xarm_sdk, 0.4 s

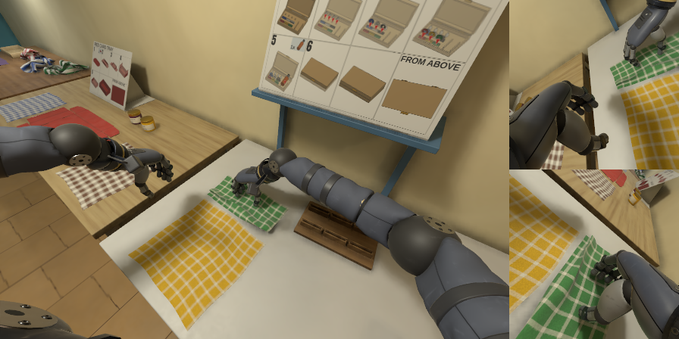R 565 196 23, 0 2 -100, 32 95 2, 56, tips 15 11 125, 21 82 125, 4 82 125, -13 83 121, -28 85 109. L 430 388 152, 1 0 -100, -100 9 -1, 48, tips 15 -15 124, 21 -78 125, 4 -78 125, -12 -79 122, -28 -81 109. Base. Head 18 42. Camera 130 26 566, 71 23 -67, 31 -95 0
right.set_servo_cartesian([564.8, 195.6, 22.6, 178.9, -0.5, 161.6])
right.set_gripper_position(499)
right.move_thumb(14.9, 10.9, 124.6)
right.move_index(21.1, 82.5, 125.1)
right.move_middle(4.2, 82.0, 125.0)
right.move_ring(-12.8, 82.6, 121.2)
right.move_little(-27.5, 85.0, 109.3)
left.set_servo_cartesian([430.1, 388.3, 152.4, -179.5, -0.2, -95.2])
left.set_gripper_position(424)
left.move_thumb(15.3, -15.3, 124.0)
left.move_index(20.9, -78.1, 125.2)
left.move_middle(4.0, -78.4, 125.4)
left.move_ring(-12.3, -79.2, 121.9)
left.move_little(-27.8, -80.9, 109.1)
base.move(0.0, 0.0, 0.0)
head.move(18.1, 42.0)

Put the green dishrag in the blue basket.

right.set_servo_cartesian([565.1, 195.8, 15.7, 179.4, -0.2, 161.5])
right.set_gripper_position(503)
right.move_thumb(14.8, 10.2, 124.1)
right.move_index(21.1, 83.0, 125.0)
right.move_middle(4.2, 82.3, 124.8)
right.move_little(-27.0, 85.1, 109.2)
left.set_servo_cartesian([430.4, 388.5, 151.9, -179.5, -0.2, -95.2])
left.move_thumb(15.1, -14.9, 124.1)
left.move_middle(3.4, -78.6, 125.1)
left.move_ring(-12.2, -79.3, 121.9)
left.move_little(-27.9, -80.8, 108.9)
base.move(0.3, 0.0, 0.0)
